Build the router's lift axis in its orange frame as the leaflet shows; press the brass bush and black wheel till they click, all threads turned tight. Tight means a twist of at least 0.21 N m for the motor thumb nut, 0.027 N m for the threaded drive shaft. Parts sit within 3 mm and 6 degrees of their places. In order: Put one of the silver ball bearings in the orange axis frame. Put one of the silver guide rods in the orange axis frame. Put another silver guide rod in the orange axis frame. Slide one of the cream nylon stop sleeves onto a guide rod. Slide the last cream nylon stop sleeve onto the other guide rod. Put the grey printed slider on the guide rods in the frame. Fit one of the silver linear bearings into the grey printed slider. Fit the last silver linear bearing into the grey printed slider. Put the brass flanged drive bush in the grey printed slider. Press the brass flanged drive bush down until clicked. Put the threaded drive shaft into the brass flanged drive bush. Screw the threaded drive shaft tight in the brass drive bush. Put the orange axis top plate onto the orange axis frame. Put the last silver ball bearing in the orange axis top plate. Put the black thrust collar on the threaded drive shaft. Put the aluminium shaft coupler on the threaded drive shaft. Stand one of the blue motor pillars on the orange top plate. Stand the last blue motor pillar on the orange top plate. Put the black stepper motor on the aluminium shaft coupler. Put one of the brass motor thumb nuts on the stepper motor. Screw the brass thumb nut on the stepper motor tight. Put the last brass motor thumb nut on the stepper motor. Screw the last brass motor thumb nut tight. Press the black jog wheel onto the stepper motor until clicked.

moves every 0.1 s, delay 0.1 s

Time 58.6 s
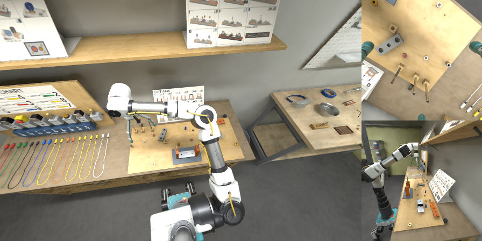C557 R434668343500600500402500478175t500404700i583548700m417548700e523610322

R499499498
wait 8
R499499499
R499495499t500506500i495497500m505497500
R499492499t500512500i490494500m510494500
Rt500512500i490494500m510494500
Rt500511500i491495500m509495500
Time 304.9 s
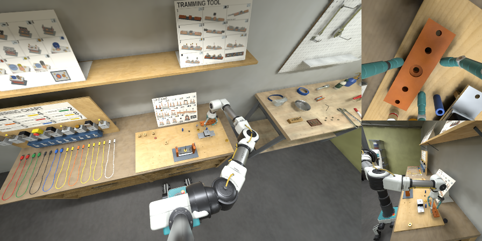C557 R568765410500600500521500402068t500460699i535520700m465520699e602676328

Rt500508498i490493498m509494498
Rt500515497i484488496m516489496
Rt500517497i484488496m516488496
R499491498t500522496i486486496m514486497
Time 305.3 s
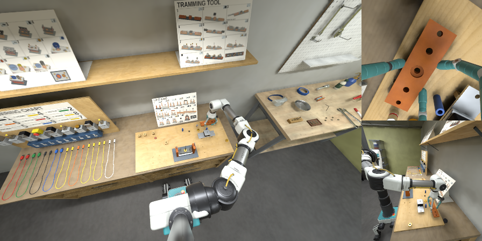C557 R568765410500600500521500402056t500462699i526518699m473518698e602676328

R499479498i493486497m506486498
R497463495t500520496i489488496m511488496
R493448490
R486439480
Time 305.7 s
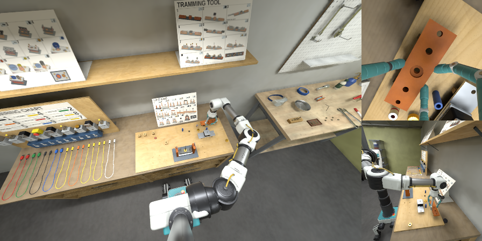C557 R567760409500600500521500402048t500462699i520517698m480517698e603674327

R479437469i494488497m506488497
R470443456i498488499m502488499
R463452446t500519497i499488499m500489499
R458460438t500518497i500488499
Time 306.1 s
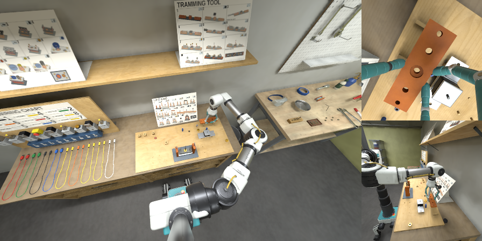C557 R561740401500600501521501402044t500462699i516517697m484517697e608667324

R455467434t500517497i501488499m499489499
R453469432t500516497i502489499m497489499e509490492
R453471432t500515498i499492499m500492499
R453471432
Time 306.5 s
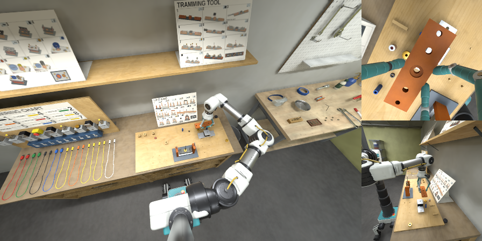C557 R547728380501600501521501402045t500462699i517517697m483517697e613663320

R452471431t500517497i498491498m502492498
R452471431t500516497i499491498m502492499
R452471431
R453471432i500491499m500492499
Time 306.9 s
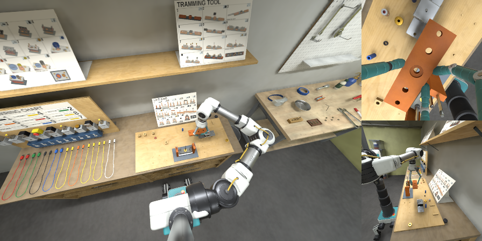C557 R532718358501600501521501402045t500462699i516517697m483517697e611660322

R453472432t500517497i498490499m502491499
R456479437t500518497i497490499m503490499e471489524
R461491445499501500500i496490498m503490498
R471504458t500517497i498491498m502491498
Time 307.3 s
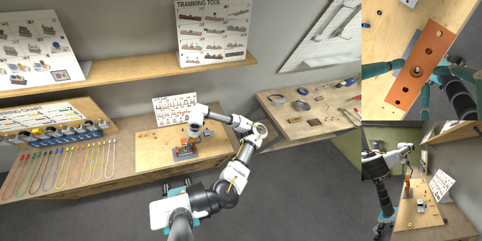C557 R517710336500600501521501402044t500462699i516517697m484517697e602657331

R483513474t500515497i500492499m500492499
R492514487t500514498i502493500m498493500
R498509495499500501500t500515498i500492500m499493500
Rt500516497i499491499m501492499
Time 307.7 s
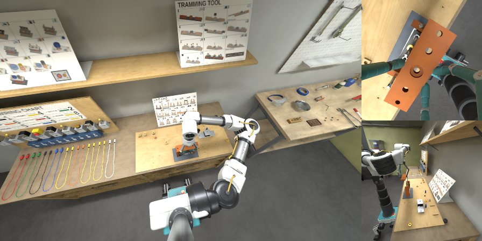C557 R510713325501600501520501402045t500462699i517518697m483517697e596658336

hold
Rt500514498i501492499m499493499
Rt500513498i502493499m498494500
R498499500t500512498m497494500
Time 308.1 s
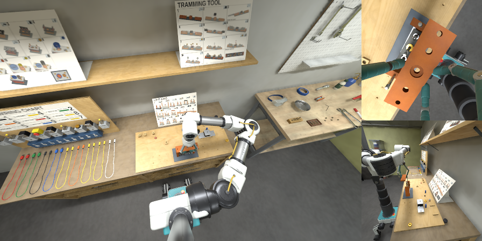C557 R510714325500600500520500402045t500462699i517518697m483518697e596658335

R497500506m498493500
R495501513t500515498i499491499m501492499
R494501517500499500500t500516497i497491498m503491498
R495501517
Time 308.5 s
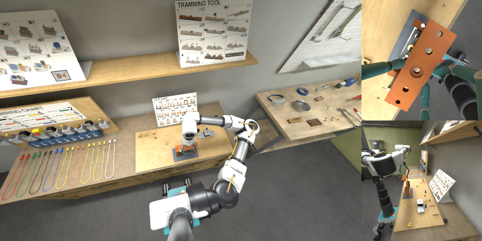C557 R509714327500600500520500402045t500462699i517518697m483518697e595659335

R496501513i498491499m501492499
R497500508i499491499
R497502504
R498504501
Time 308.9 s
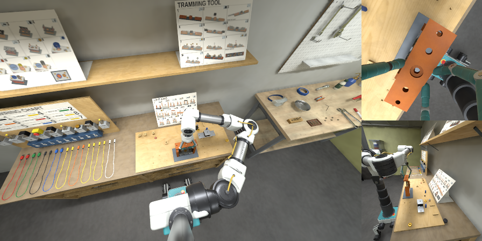C557 R508715332500600500521500402045t500462699i516518697m484518697e595659336

R498506499
R499507498
hold
hold
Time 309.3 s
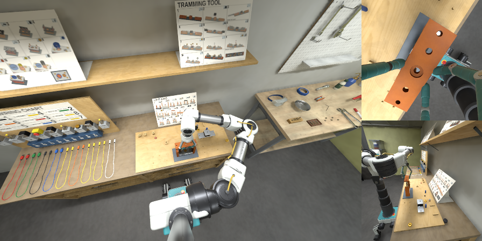C557 R508717333500600500521500402045t500462699i516518697m484518697e594660336

R499500499
hold
hold
hold
R499507498
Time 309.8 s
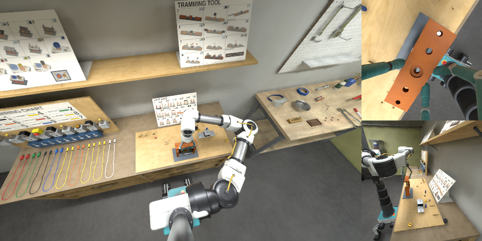C557 R508718333500600500521500402045t500462699i516518697m484518697e595661336

R499516498
R499525498
R499529499
R499527499
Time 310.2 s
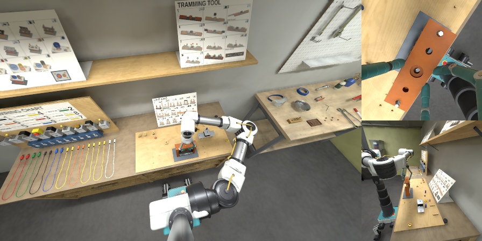C557 R508724333500600500521500402045t500462699i516518697m484518697e595663335

R499521499
R499515499
R500511498
R499507498
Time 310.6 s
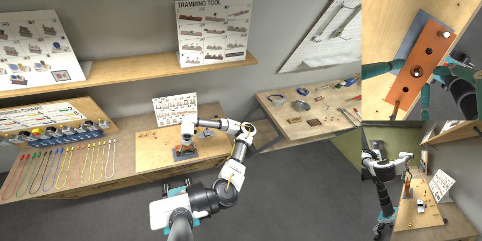C557 R508731333500600500521500402045t500462699i516518697m484518697e596667335

hold
R499500499
hold
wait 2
Rt500515497i499494499m501494499
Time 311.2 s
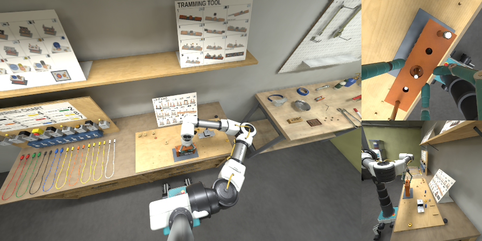C557 R508733333500600500521500402045t500462699i516518697m484518697e596668334

Rt500510498i504496500m496497500
Rt500501500i514502502m486502502
Rt500494500i519505502m481505502
Rt500493500i518504502m482504502
Rt500494500i512502501m488502501
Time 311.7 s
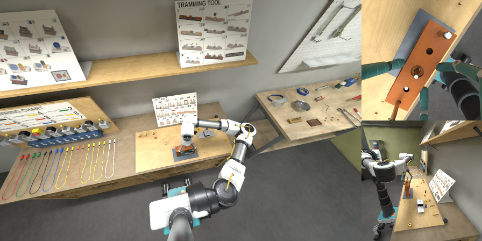C557 R508733333500600500521500402061t500460699i529521699m471521699e596668334

Rt500498500i504500500m496500500
hold
R499497499
R499487498
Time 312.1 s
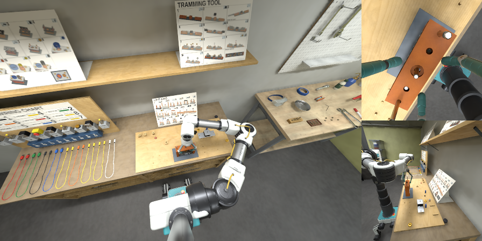C557 R508733333500600500521500402077t500455699i539522699m461522699e596668334

R499474499
R499459498e501479501
R499451499
R499455499
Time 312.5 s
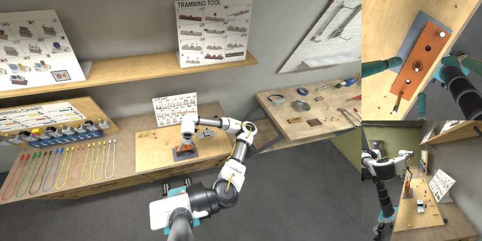C557 R508724333500600500521500402077t500455699i539522699m461522699e595665335

R499466498
R499480498
hold
hold
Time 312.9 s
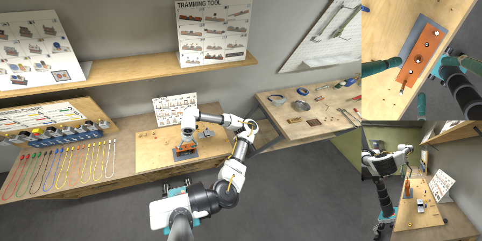C557 R508713333500600500521500402077t500455699i539522699m461522699e594659336

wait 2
Rt500498501i502501501m498501501
Rt500485503i513507503m487507503
Rt500469503i528517503m472516503
Rt500464501i537521500m463521500
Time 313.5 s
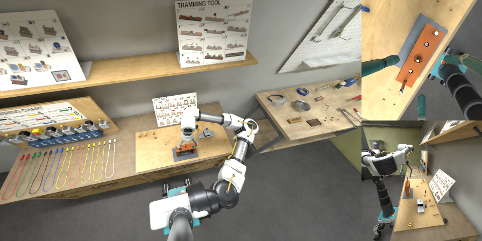C557 R508713333500600500521500402098t500444702i548527702m452527702e594658336

Rt500468497i529517497m471517497
Rt500481497
Rt500491498m495503498
hold
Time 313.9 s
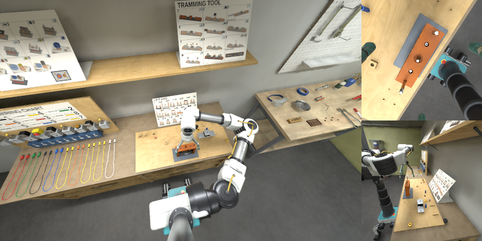C557 R508713333500600500521500402175t500405700i582548700m418547700e594658336

hold
R492495503500501500500t500505500i496497500m505497500
R483494507500503500500t500511500i491495500m510494500
R467503516500506500500t500511500i490494500m511494500
R453517524500508499500t500511500i491495500m510494500
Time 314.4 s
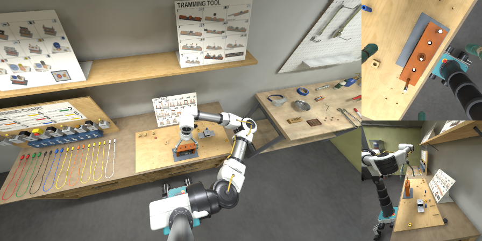C557 R505712334500600500519500402161t500413700i575543700m425543700e592658337

R443528530500510499500t500511500i491495500m510494500
R438533533501511500500t500511500i491495500m510494500
R436534533501511500500t500511500i491495500m510494500
R436535533502511501500t500511500i491495500m510494500
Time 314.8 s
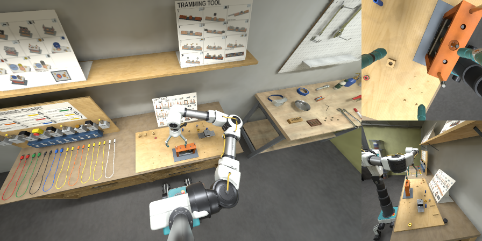C557 R487721344501600499508499400132t500428700i563537700m438535700e576661344

R436535533502511501500t500511500i491495500m510494500
R436535534502512501500t500511500i490495500m511494500
R436535534501512501500t500511500i490494500m511494500
R436535534501512501500t500511500i490494500m511494500
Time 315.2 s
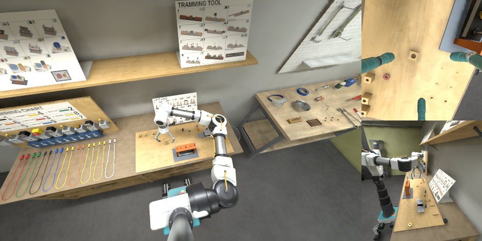C557 R466733356501600499495499400102t500443700i551530700m452527699e556667349

R436535534501511501500t500511500i490494500m511494497
R439536532502511501500t500512493i490494498m510494486
R450538526502509501500t500512483i490494488m510494476
R464539518502507501500t500512473i490494478m509495474
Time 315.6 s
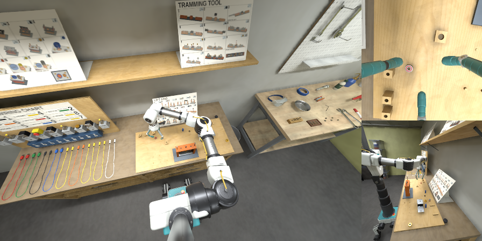C557 R445745367501600499482499402068t500459695i538522698m468518689e534672348

R479534511t500511476i490494472m509495483
R490526505t500511487i491495481m507496493
R496515502t500503496i493496491m501499498
Rt500503499i499499498m502499499
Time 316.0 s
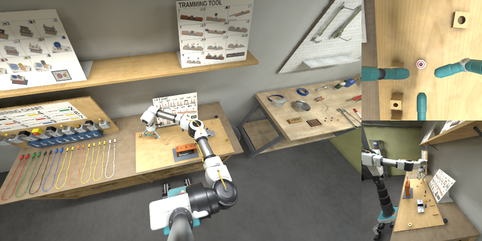C557 R438757371500600499477500403038t500475668i523513668m479512668e524677345

R499501499i499500499
Rt500505498i496498498m505497498
Rt500501500i498499500m501500500
Rt500502499i497498499m503499499
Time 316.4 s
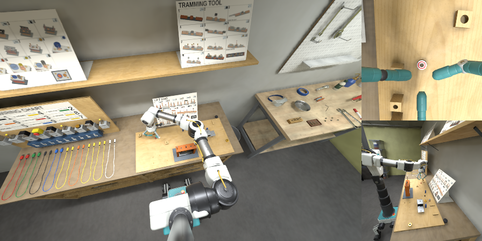C557 R438758371500600500477500403031t500478666i520511666m482511666e523678345

Rt500499501i501500501m498501501
R499500499
R500508499
R500517499
R500527498
R499532499
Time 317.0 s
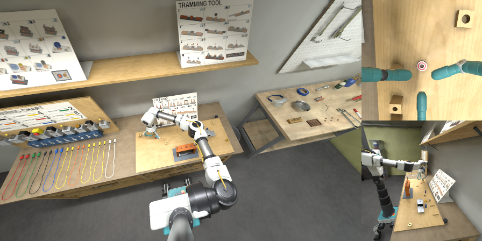C557 R438760371500600500477500403033t500477667i520511667m480511667e523679345

R499534499
R500532499
R500526499
R500519499
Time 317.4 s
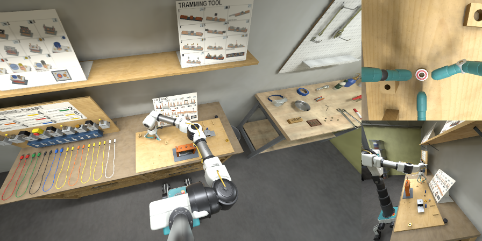C557 R438771371500600500477500403033t500477667i520511667m480511667e522685343

hold
R499504499
hold
hold
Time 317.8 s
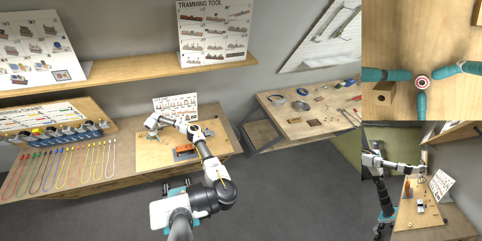C557 R438776372500600500477500403033t500477667i520511667m480511667e521687342

Rt500502501i498499501m502499501
Rt500507501i493496501m507496501
Rt500511501i489494500m510494500
R499501497t500501500i498499499m502499499
Rt500502498i496498497m504498497
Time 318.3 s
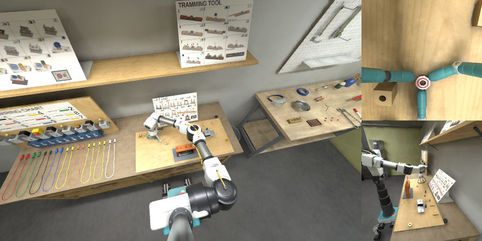C557 R438776372500600500477500403019t500484667i514508668m486508668e521687342

Rt500503497i495497496m505497496
hold
Rt500504499
R499497498
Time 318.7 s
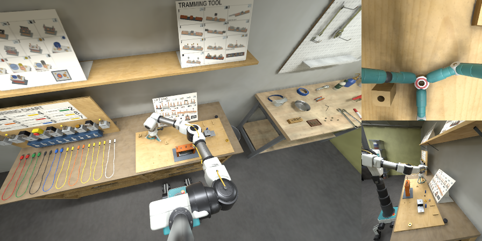C557 R438777371500600500477500403017t500484666i513507667m487507666e521687342

R500487498m505498498
R501474498i495498498
R507457498
R514445496500498500500
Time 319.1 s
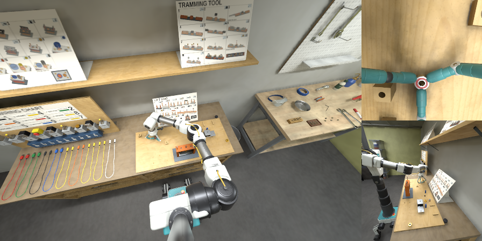C557 R438773371500600500477500403017t500485666i513507667m487507666e522685342

R527441492500490499500
R540443488499480499500
R555451484499470499500
R566460482499465500500
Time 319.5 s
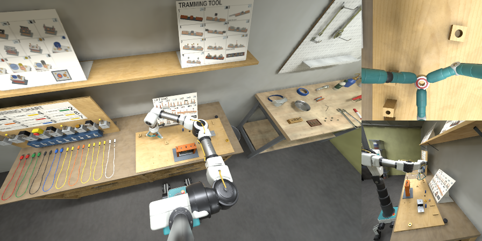C557 R446755369500600501487501401017t500485666i513507667m487507667e533677347

R573468479499462500500
R576472479499462499500
R577475477499463499500
R576476477499464499500
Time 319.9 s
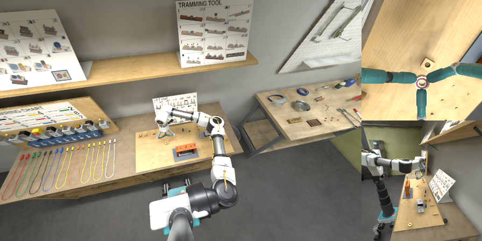C557 R469743363499600501528501404017t500485666i513507667m487507667e557671348

R575476474499465499500
R572475468499464499500
R562474459499461499500
R551475450499458499500e554485473
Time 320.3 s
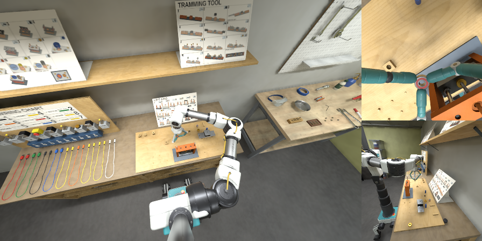C557 R494735355499600501564501423017t500485666i513507667m487507667e582666342

R535478446500461499500
R521484447499467499500
R510495460499479499500
R504505475499488499500
